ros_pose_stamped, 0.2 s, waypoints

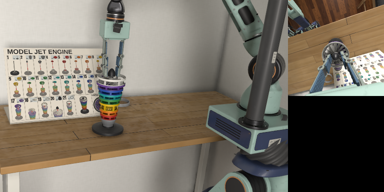R 378 412 1001, 0 0 -100, 4 100 0, 37. Base. Camera -768 911 1300, 83 -47 -30, -46 -88 10
pose: {position: {x: 0.3776, y: 0.4124, z: 1.0007}, orientation: {x: 0.018, y: 1.000, z: 0.000, w: 0.002}}
gripper: {position: 0.0365}
base: {forward: 0.0000, left: 0.0000, turn_left: 0.000}

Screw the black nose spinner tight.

pose: {position: {x: 0.3770, y: 0.4118, z: 1.0007}, orientation: {x: 0.017, y: 1.000, z: 0.000, w: 0.002}}
gripper: {position: 0.0005}
base: {forward: -0.0001, left: 0.0002, turn_left: 0.000}
